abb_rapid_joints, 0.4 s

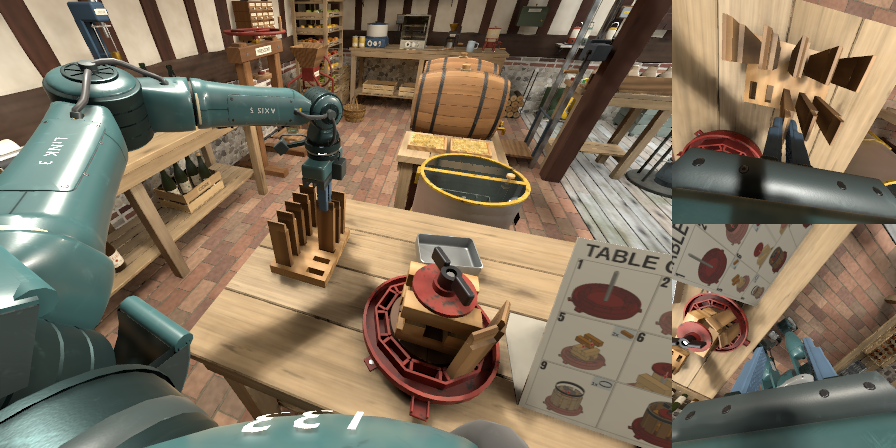R joints 134 63 -95 123 -53 108 -88, 297 -249 369, -1 -1 -100, -46 -89 1, 52. L joints 109 48 -115 86 -77 80 -47, 521 296 180, 1 0 -100, 99 15 1, 7. Torso joints 393. Base. Head 29 40. Camera 104 41 531, 67 37 -64, 48 -88 0
T_ROB_R: MoveAbsJ [134.5,63.2,-95.2,123.3,-53.2,107.8,-87.7], vmax, fine, tool0;
T_ROB_R: g_MoveTo 51.8;
T_ROB_L: MoveAbsJ [108.8,47.8,-114.6,85.7,-76.8,80.5,-47.2], vmax, fine, tool0;
T_ROB_L: g_MoveTo 6.8;
Set_torso [393.2];
Set_base [0.0,0.0,0.0];
Set_head [28.5,40.1];

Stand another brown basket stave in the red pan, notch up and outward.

T_ROB_R: MoveAbsJ [134.4,63.2,-95.2,123.3,-53.2,107.8,-87.7], vmax, fine, tool0;
T_ROB_L: MoveAbsJ [117.1,46.3,-111.6,81.9,-71.9,90.9,-49.0], vmax, fine, tool0;
T_ROB_L: g_MoveTo 0.0;
